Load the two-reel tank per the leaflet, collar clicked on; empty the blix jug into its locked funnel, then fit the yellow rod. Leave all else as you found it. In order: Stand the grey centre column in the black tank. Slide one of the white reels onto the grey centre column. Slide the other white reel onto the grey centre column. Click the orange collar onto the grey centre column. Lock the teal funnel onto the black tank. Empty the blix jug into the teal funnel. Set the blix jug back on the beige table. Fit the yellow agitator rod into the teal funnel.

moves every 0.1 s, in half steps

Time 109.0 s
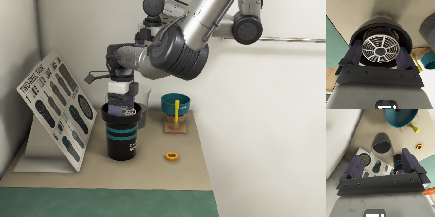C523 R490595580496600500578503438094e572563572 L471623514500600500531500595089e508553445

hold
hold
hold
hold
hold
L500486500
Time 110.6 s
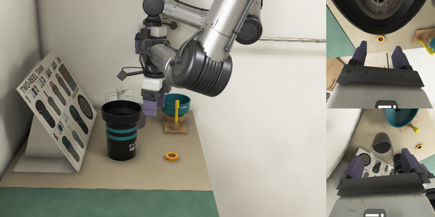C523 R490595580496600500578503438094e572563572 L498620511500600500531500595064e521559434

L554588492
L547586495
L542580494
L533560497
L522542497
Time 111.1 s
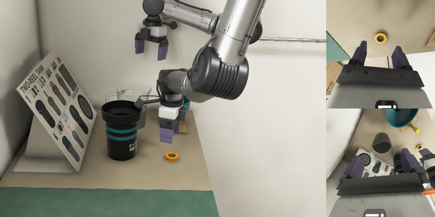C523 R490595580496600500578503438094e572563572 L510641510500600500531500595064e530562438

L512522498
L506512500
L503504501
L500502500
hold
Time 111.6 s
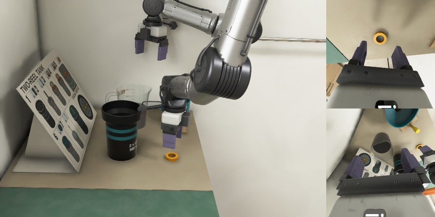C523 R490595580496600500578503438094e572563572 L512644510500600500531500595064e531562439

hold
hold
L500512500
L500526500
L502542499
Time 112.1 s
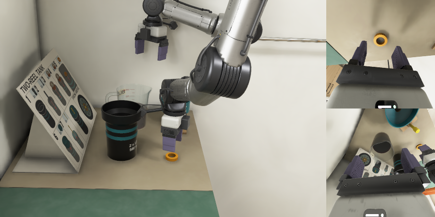C523 R490595580496600500578503438094e572563572 L512647510500600500531500595064e531562440

L501550497
L501548497
L500538500
L500524500
L500512500
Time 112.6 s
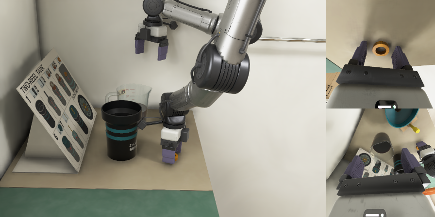C523 R490595580496600500578503438094e572563572 L512657509500600500531500595064e532562447

L500504500
hold
hold
L500500500500500500460
L500500500500500500460
L500500500500500500460
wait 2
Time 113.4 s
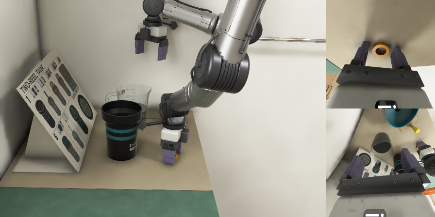C523 R490595580496600500578503438094e572563572 L512658509500600500531500595054e532562448

L500500500500500500460
L500500500500500500460
L500500500500500500490
L500500500500500500490
L500500500500500500490
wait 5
L500486500e492498490
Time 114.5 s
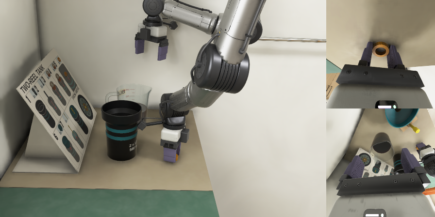C523 R490595580496600500578503438094e572563572 L512658509500600500531500595039e532562448

L498470501
L491450499
L485432501
L472414503
L461406504
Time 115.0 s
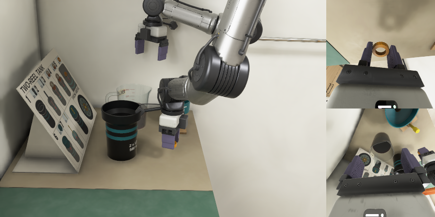C523 R490595580496600500578503438094e572563572 L509643510500600500531500595039e530562439

L456402506e463490472
L456400506e460488480
L453400505e460486486
L448406507e460484492
L433424508e451482506
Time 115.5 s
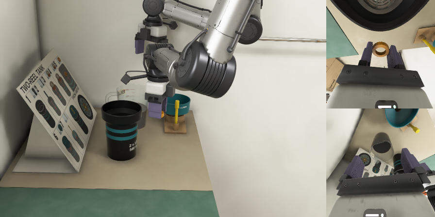C523 R490595580496600500578503438094e572562572 L497618511500600500531500595039e521558434

L415442511
L405470513
L405494513
L425508508
L449506504
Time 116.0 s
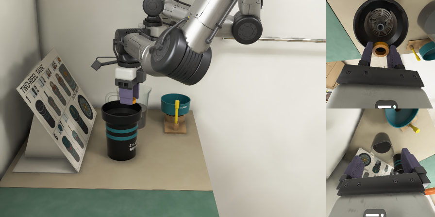C523 R490595580496600500578503438094e572562572 L475612513501600500531500595039e508553440

L472504503
L484502503
hold
hold
L500500500
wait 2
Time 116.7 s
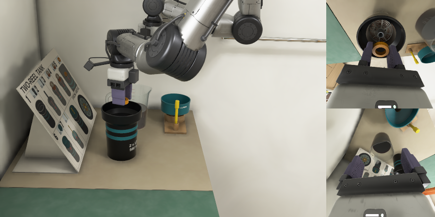C523 R490595580496600500578503438094e572562572 L471612514500600500531500595039e507552441

L500514500
L500530500
L502556499
L502572499
L503578501
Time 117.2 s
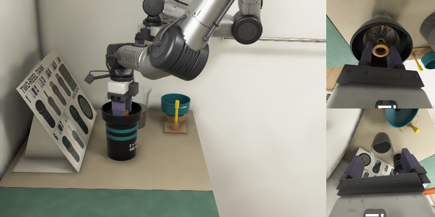C523 R490595580496600500578503438094e572563572 L472625514501600500531500595039e508553445

L500568500
L500548500
L499532498
L501518502
L500514500
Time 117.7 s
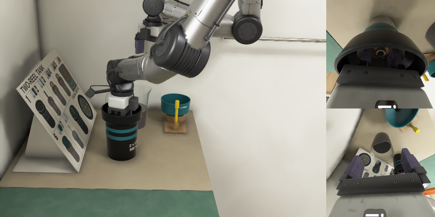C523 R490595580496600500578503438094e572562572 L471634514500600500531500595039e510554450

L500512500
L501514497
L501518497
L503520497
L503520497
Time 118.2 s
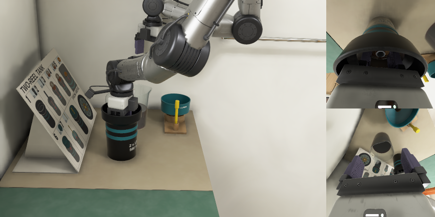C523 R490595580496600500578503438094e572562572 L471635514500600500531500595039e510554451

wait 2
L503514497
L503508497
L503500497e496500493
L503490497e494498487
L501480497
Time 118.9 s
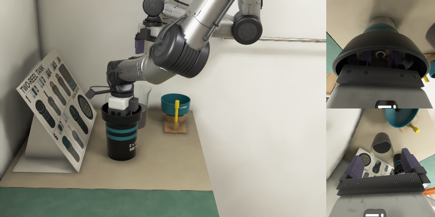C523 R490595580496600500578503438094e572563572 L472635514500600500531500595039e509554450

L500474500
L500478500
hold
L500494500
hold
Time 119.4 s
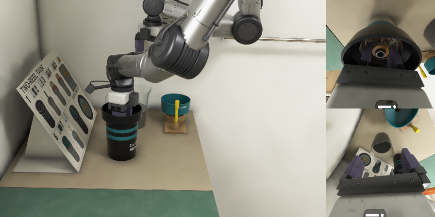C523 R490595580496600500578503438094e572563572 L472630514500600500531500595039e509554448

hold
hold
L498510501
L498518501
L498522501
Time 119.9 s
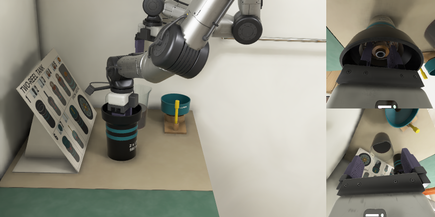C523 R490595580496600500578503438094e572563572 L471632514500600500531500595039e509553449

L499520503500500500510
L498514501500500500509
hold
hold
hold
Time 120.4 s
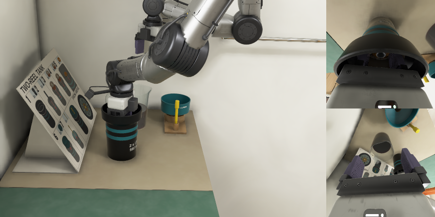C523 R490595580496600500578503438094e572563572 L471635514500600500531500595048e509553451

hold
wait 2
R508510499500498500466 L500486500
R521526499500496500500 L500468500
R539550497499492498500 L500438500
R552568497501490497500 L502418499501500502500
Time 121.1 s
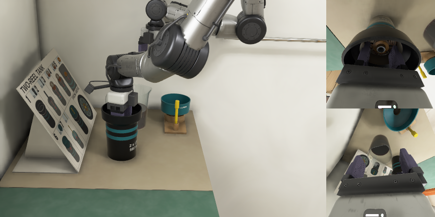C523 R494600580497600500580502440082e577562572 L471629514500600500531500595048e509553447

R563580498501488497500 L504408499502500506500
R567584499499486498500e561484505 L507418496504502511540e493498454
R567584499499486498500e553484508 L515444493509504520540
R561578499501488497500e544486506 L518470490512506530540
R549562496501490497500 L525490485515506533540
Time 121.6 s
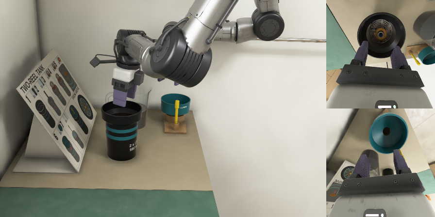C523 R510621580499600500587501450060e591559573 L474611513486599506533499594063e510554435

R535542499499494498500 L523498486516506535500
R518524498 L522500489516506535500
R510514499500498500500 L522502489516506535500
L523504488516506535500
L523506486516506535500
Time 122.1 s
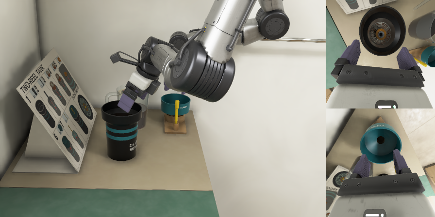C523 R515628579500600500588500453060e594558573 L479611509457588520539498592094e520557422

L523510488516506535500
L523512488516506535500e544504468
L525520487516506535500e546504472
L523524486516506537500e550506479
L523538488514506535500e554510491
